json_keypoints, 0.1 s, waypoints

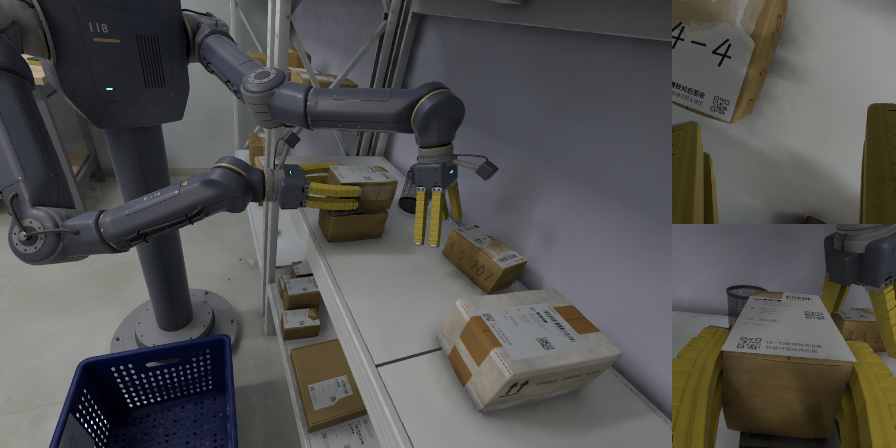R 686 171 1102, 48 88 -3, 88 -48 0, 78. L 883 249 1060, 39 3 -92, 9 -100 0, 110. Camera 1019 -312 1395, -48 67 -56, 74 66 15
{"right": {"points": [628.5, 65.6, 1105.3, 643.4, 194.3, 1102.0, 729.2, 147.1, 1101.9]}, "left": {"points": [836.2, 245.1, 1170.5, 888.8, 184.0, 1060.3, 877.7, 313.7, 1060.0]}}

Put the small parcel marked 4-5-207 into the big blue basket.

{"right": {"points": [628.7, 65.6, 1105.2, 645.7, 193.1, 1101.9, 727.3, 148.2, 1101.8]}, "left": {"points": [832.3, 259.1, 1182.5, 888.7, 194.8, 1076.1, 884.0, 324.9, 1074.6]}}
